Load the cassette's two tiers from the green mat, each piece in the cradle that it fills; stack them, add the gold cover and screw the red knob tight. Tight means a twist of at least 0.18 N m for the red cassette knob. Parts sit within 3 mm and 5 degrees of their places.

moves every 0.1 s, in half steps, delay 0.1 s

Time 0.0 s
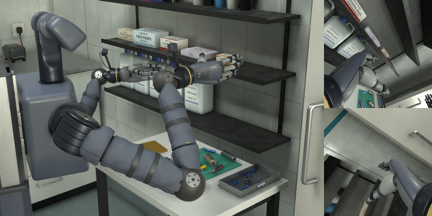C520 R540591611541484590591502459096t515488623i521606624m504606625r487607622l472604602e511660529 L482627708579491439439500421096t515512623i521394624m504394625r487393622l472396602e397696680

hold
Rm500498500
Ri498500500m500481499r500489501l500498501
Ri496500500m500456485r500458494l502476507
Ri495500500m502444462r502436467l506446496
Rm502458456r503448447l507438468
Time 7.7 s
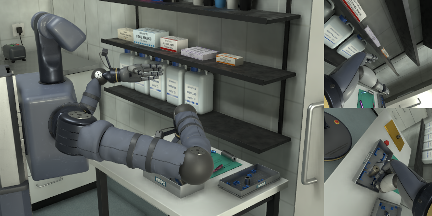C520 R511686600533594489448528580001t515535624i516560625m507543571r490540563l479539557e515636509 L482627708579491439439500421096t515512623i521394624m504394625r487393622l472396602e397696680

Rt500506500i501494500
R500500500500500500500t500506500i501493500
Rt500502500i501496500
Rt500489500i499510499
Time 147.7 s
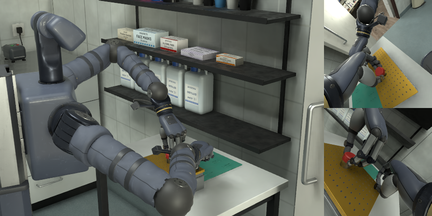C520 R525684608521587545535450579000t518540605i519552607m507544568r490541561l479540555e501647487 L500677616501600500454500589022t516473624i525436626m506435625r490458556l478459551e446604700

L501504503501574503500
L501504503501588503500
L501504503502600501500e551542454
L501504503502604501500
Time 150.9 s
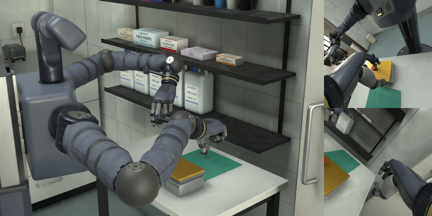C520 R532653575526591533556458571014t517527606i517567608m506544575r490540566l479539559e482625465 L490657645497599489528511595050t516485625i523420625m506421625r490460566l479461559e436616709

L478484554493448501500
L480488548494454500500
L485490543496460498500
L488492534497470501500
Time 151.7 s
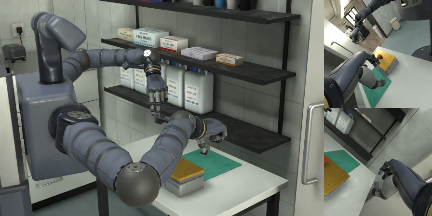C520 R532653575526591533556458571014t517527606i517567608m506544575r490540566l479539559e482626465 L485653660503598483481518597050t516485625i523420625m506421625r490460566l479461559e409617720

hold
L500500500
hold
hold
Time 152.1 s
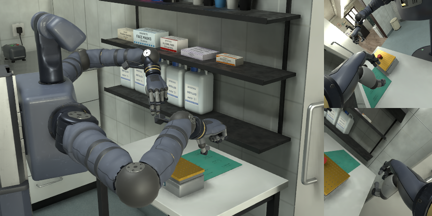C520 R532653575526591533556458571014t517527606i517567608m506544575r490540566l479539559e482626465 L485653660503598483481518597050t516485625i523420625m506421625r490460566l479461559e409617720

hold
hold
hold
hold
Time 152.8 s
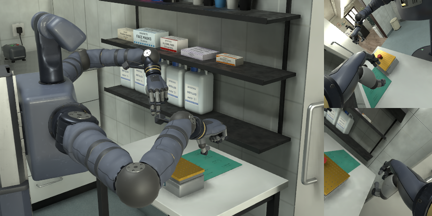C520 R532653575526591533556458571014t517527606i517567608m506544575r490540566l479539559e482626465 L485653660503598483481518597050t516485625i523420625m506421625r490460566l479461559e409617720

done
